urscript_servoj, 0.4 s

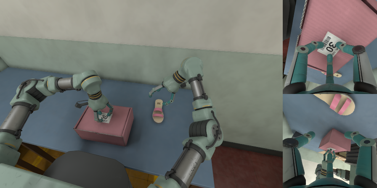R joints 79 33 -47 65 147 -133 -99, 589 -194 189, -7 56 -83, -100 -8 3, 87, tips 0 -52 146, 45 26 146, -44 25 146. L joints 92 26 -79 108 -127 125 102, 440 79 134, -3 0 -100, 47 88 -2, 38, tips 0 27 147, 23 -14 147, -24 -14 146. Torso joints 260. Base. Camera 81 -241 721, 68 19 -71, 23 -97 -4
servoj([1.3847, 0.5685, -0.8182, 1.1362, 2.5619, -2.3262, -1.7356]) # right
rq_move(99) # right
set_thumb([0.000, -0.052, 0.146]) # right
set_index([0.045, 0.026, 0.146]) # right
set_middle([-0.044, 0.025, 0.146]) # right
servoj([1.5983, 0.4466, -1.3843, 1.8936, -2.2207, 2.1852, 1.7774]) # left
rq_move(186) # left
set_thumb([0.000, 0.027, 0.147]) # left
set_index([0.023, -0.014, 0.147]) # left
set_middle([-0.024, -0.014, 0.146]) # left
set_torso([0.260])
set_base([0.000, 0.000, 0.0000])

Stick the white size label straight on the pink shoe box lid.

servoj([1.3848, 0.5674, -0.8182, 1.1335, 2.5616, -2.3268, -1.7367]) # right
set_index([0.044, 0.026, 0.146]) # right
servoj([1.5883, 0.4446, -1.3999, 1.8877, -2.2494, 2.1621, 1.7797]) # left
set_middle([-0.024, -0.014, 0.147]) # left
set_base([0.000, 0.000, -0.0002])
